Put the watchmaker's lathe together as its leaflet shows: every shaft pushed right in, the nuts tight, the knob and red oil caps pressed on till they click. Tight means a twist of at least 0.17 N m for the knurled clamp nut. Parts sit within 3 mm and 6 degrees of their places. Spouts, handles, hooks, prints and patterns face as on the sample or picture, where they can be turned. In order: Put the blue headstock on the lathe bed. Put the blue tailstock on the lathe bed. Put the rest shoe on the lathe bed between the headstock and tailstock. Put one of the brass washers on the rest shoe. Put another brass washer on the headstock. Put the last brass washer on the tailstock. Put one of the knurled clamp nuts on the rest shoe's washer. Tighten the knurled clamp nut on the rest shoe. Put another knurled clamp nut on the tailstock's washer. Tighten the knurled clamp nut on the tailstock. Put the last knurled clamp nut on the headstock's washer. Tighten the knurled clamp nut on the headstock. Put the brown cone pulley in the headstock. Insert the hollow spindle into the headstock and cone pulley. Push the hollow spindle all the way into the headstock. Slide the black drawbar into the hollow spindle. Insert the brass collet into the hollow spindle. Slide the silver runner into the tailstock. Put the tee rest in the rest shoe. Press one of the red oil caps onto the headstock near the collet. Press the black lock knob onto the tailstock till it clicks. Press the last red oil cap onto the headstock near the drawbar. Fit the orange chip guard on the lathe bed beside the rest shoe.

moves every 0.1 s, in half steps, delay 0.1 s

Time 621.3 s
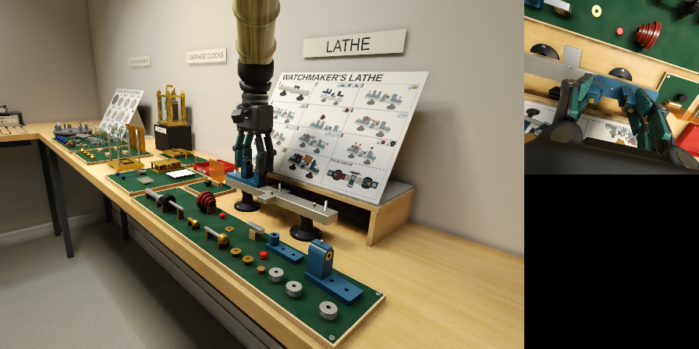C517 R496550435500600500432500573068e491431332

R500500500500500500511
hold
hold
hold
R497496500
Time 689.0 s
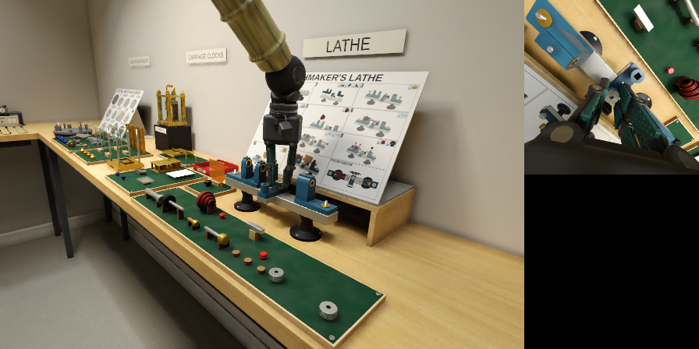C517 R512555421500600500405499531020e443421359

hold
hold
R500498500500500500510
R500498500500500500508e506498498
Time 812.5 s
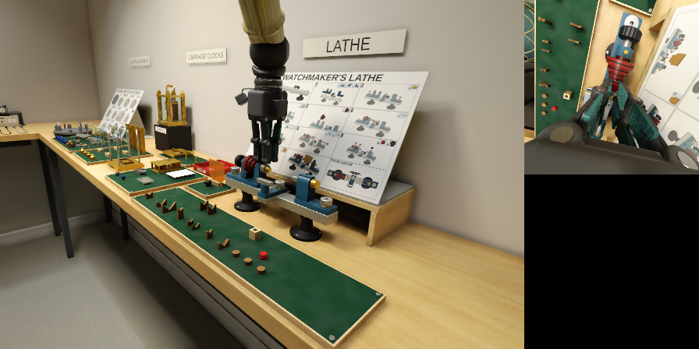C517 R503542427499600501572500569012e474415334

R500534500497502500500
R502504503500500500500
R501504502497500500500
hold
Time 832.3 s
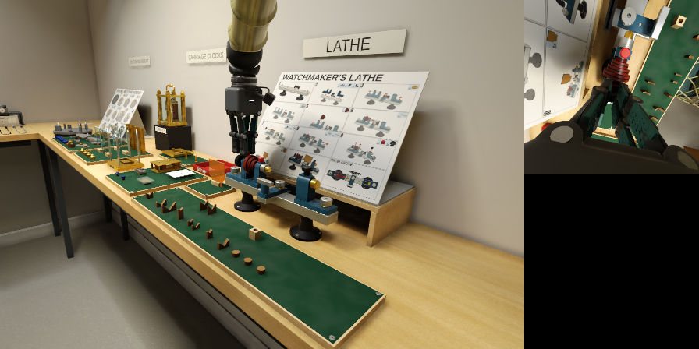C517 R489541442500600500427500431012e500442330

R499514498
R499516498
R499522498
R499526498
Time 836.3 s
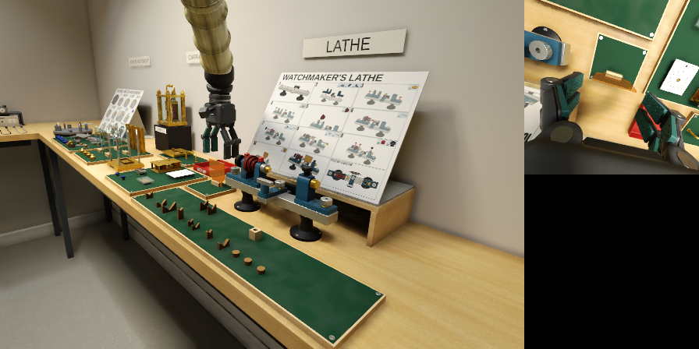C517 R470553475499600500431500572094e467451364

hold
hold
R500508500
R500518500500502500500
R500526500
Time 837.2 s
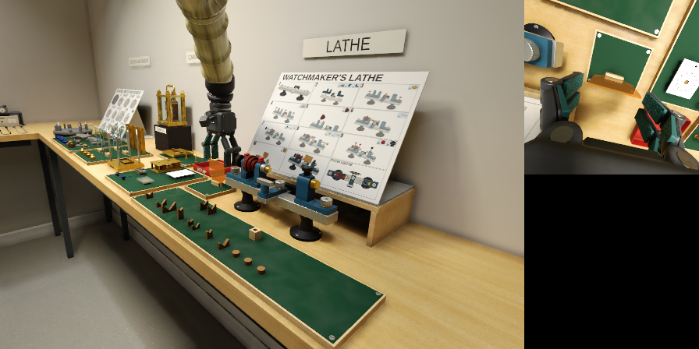C517 R470559476499600500432500573094e467455365

hold
R499502498
R499500498500500500460
R500500500500500500460
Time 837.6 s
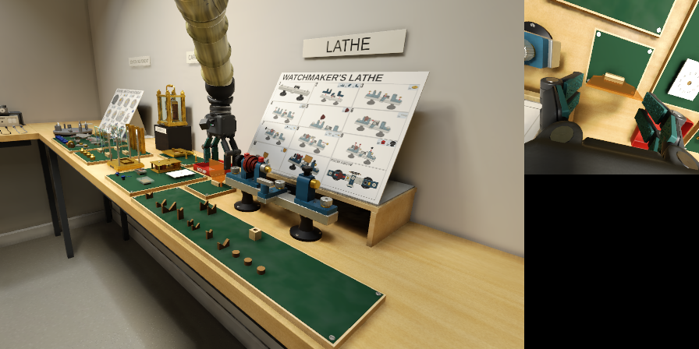C517 R470561476499600500432500573094e467456365

R500500500500500500460
R498500501500500500460
R498498501500500500490
R500488500500500500490
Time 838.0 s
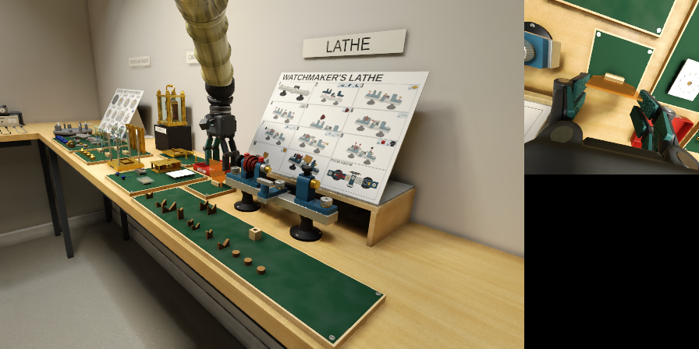C517 R470561476499600500432500573079e467456365

R500472497500500500490
R503456495
R511444488
R529444472500500497500e523456468
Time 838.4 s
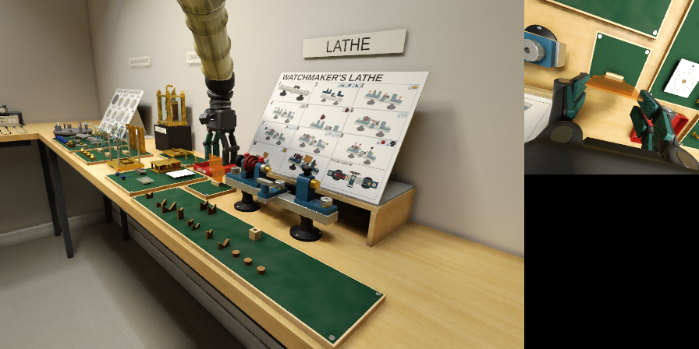C517 R470556475499600500432500573079e467452364

R546448455
R559446443500500497500
R567442436499500496500
R566442435499500496500e537442437
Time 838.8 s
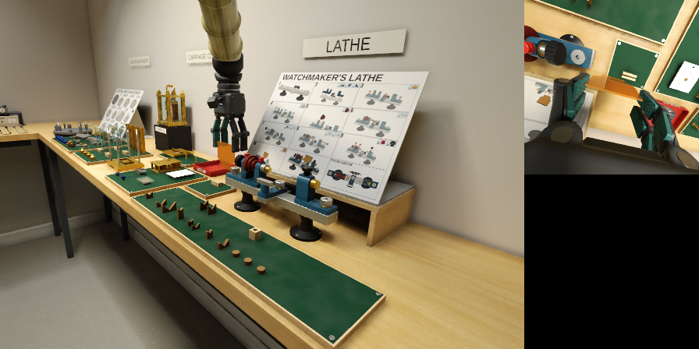C517 R480544466502600501432501573079e473440355

R567442436501500494500e537448437
R565450440e531454442
R559462445499500496500e526464449
R554486449e526478456
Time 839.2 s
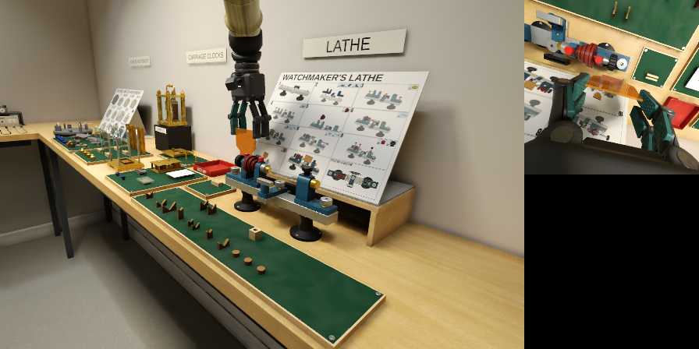C517 R494531452505600502431502573079e481428341

R553512448499500496500e527488460
R562530443501500494500e533494461
R568540438501502494500e536498458
R561536441
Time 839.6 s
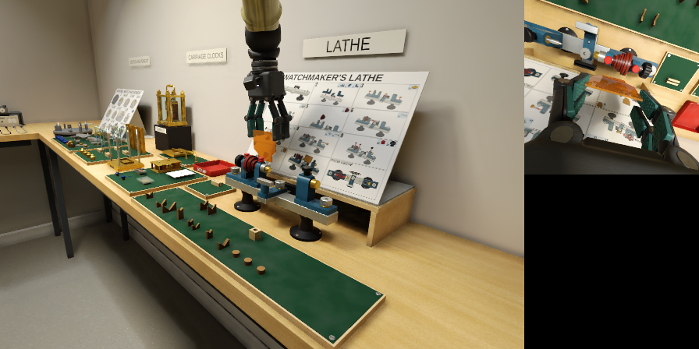C517 R507533440509600502432505573079e487425331

R547530453500500497500
R532520469
R519512479500500497500
R511506488
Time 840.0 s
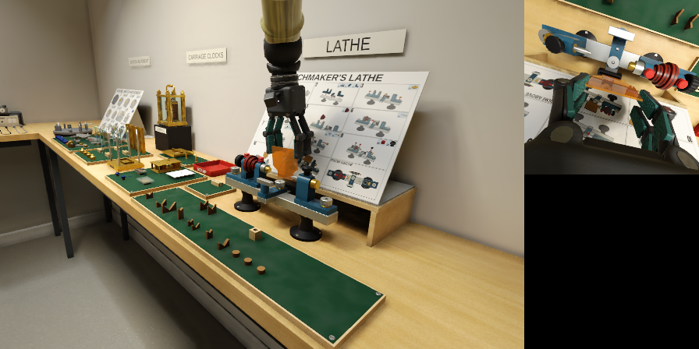C517 R517540430510599502432505573079e493425324

R506502495499500498500
R502500499
hold
hold
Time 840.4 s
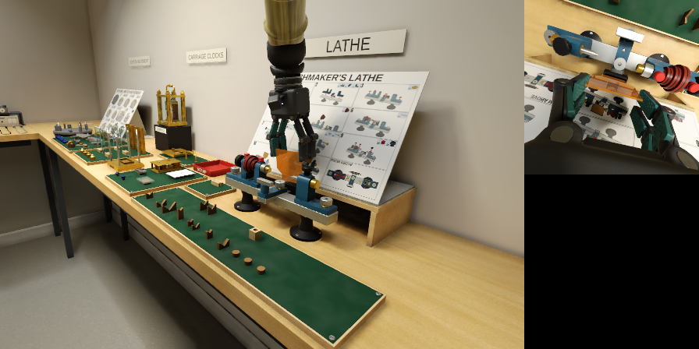C517 R519541428512599502432507573079e493425324

hold
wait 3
R500502500
R500506500
R500508500
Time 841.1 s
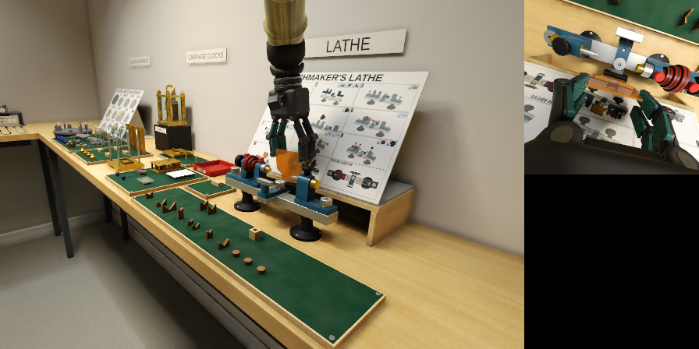C517 R519541428512599502432507573079e493425324

R500506500
R499502498
R496504498
R496504498
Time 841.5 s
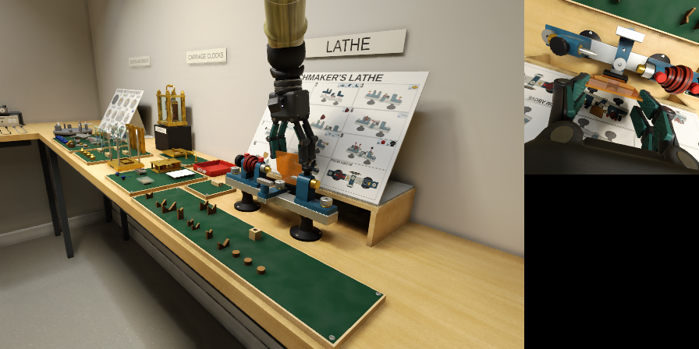C517 R519542428512599502432506573079e493425324

R495504497500500500500
R497502500498500501500
R498500504497500502500
R499500506497500505500
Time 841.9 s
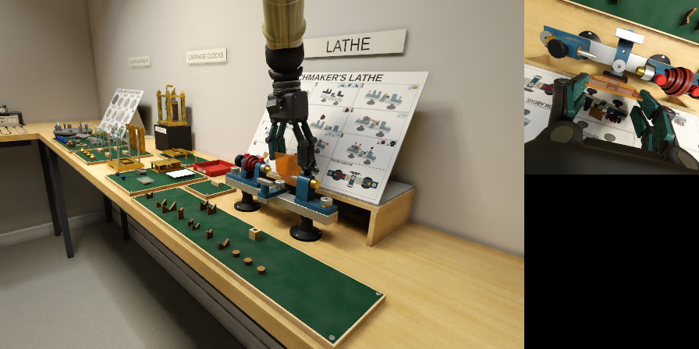C517 R519542428512599502432507573079e493425324

R502500506495500507500
R504502505495500507500
R502504503498500504500e513518497
R503502500501500504500e515514493
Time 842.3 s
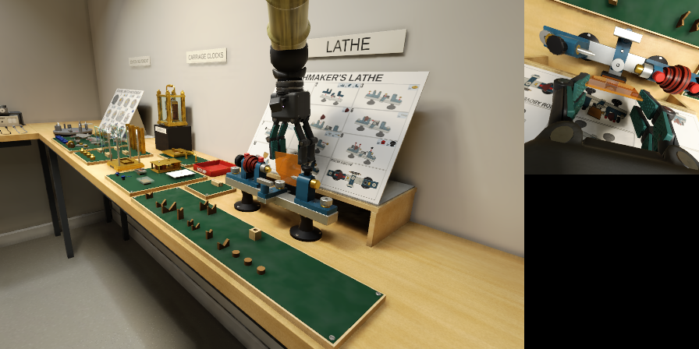C517 R519543429507600498432506573079e494428326

R503502500501500507500
R503504500501500507500
R503506500502500506500
R504504499
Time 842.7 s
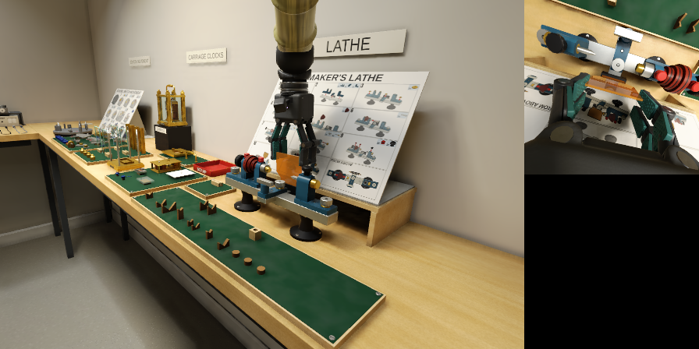C517 R520544429503600499432503573079e497432324

R504504499502500503500
R503506500502500503500
R501510502
R500510500
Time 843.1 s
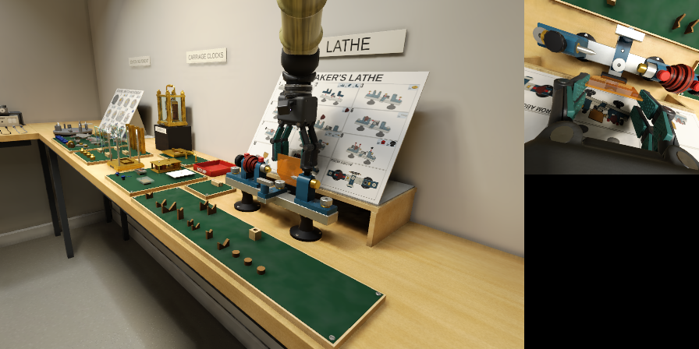C517 R521545429499600500431499573079e500434323

R500506500
R500504500
hold
R500504500
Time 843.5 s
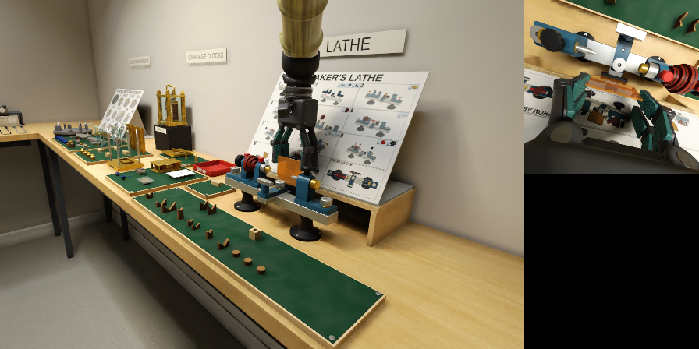C517 R521546429500600500431499573079e500434323

hold
R500504500500500500500
hold
hold
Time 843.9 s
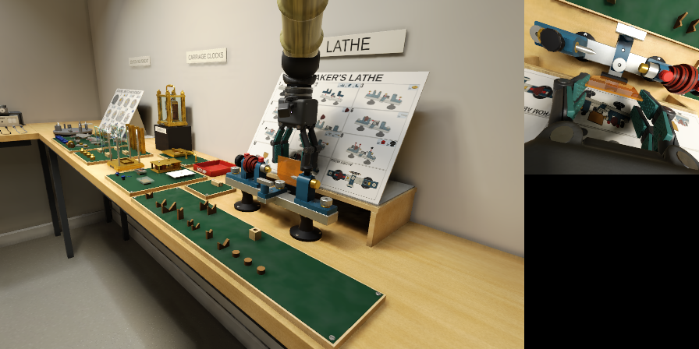C517 R521546429499600500432499573079e500434323

R500500500
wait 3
R500500500500500500512
hold
hold
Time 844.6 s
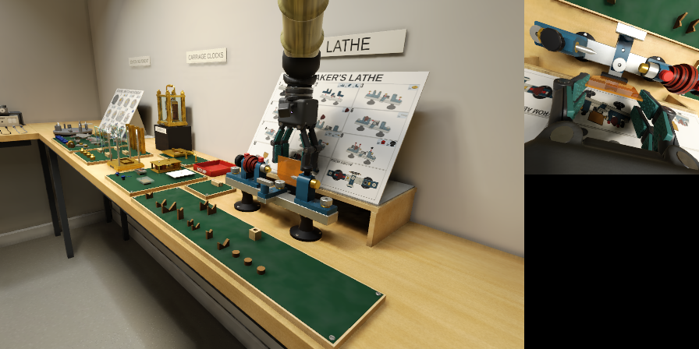C517 R521546429499600500432499573085e500434323

hold
R498496501
R497488500
R498474497
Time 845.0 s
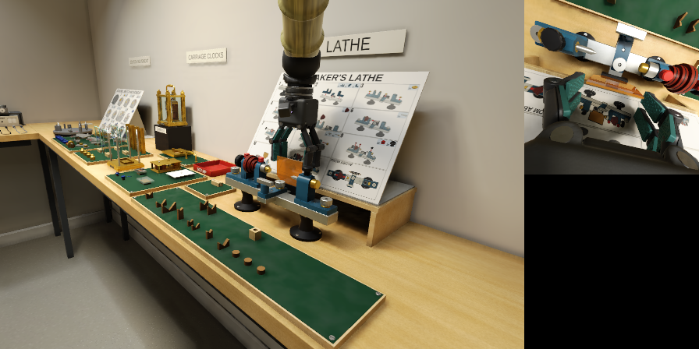C517 R521545429499600500432499573091e500434323

R496456495
R490440490500500500509
R475430479e491454466
R468432469e490450459
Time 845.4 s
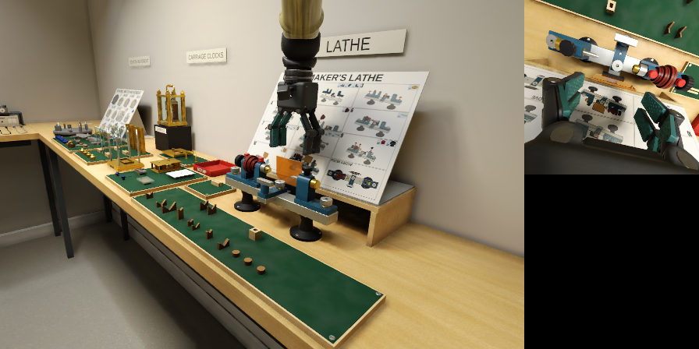C517 R519535427499600500431499573098e498429321

R469442468e488454463
R476456476e490466472
R483472485e495478481
R490484490e497488490
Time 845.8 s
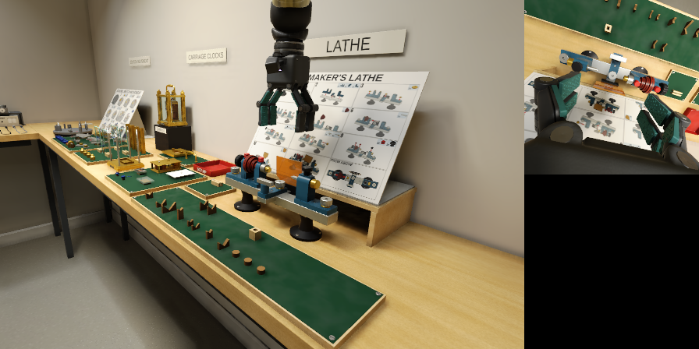C517 R513523421499600501431499573100e496419312

R493490495e498494494
R496494498e500498497
hold
hold
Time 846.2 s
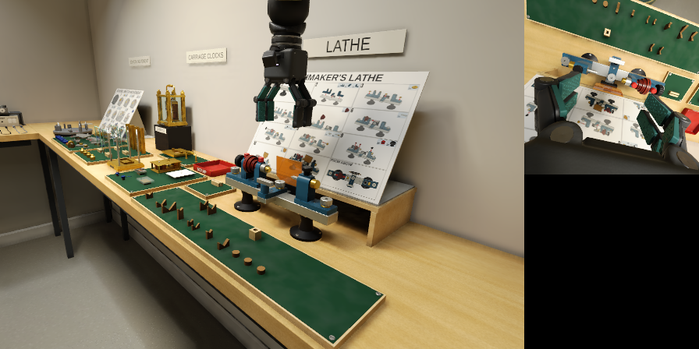C517 R512521420499600500431499573100e495417311

hold
hold
R499500498
hold
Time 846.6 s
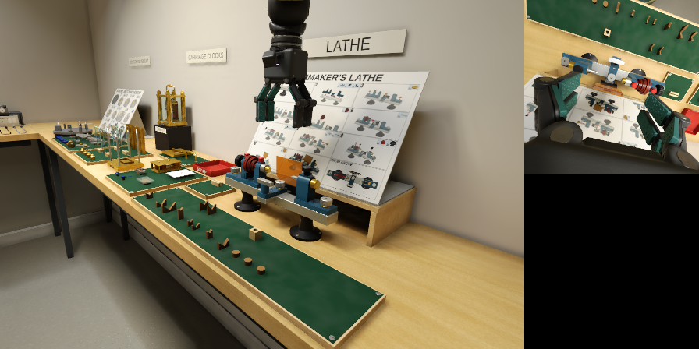C517 R512521420499600500431499573100e495417311

hold
hold
hold
hold
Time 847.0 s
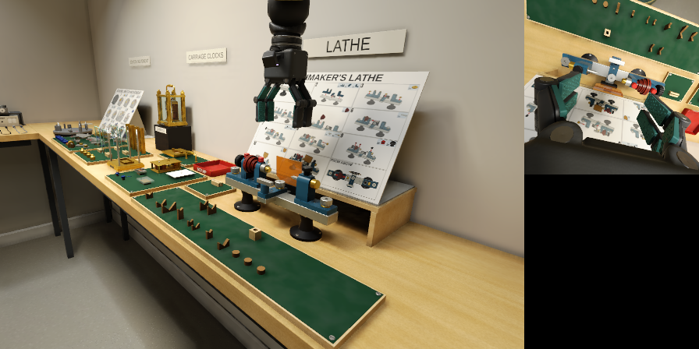C517 R512521420499600500431499573100e495417311

done
